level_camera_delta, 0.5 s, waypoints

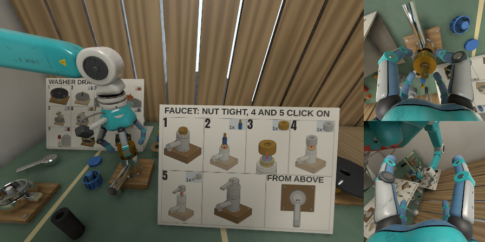R 180 -164 108, -90 43 7, -1 -18 98, 126, tips 0 -73 123, 72 0 123, 0 72 123, -72 0 123. L -161 255 283, 0 100 -1, -90 0 -44, 63, tips 0 38 123, 38 0 123, 0 -38 123, -38 0 123. Base. Camera 396, 0 52 85, 100 0 0

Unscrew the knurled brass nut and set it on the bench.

R500500500500500500500 L500507500500500500491t500495500i495500500m500505500r505500500
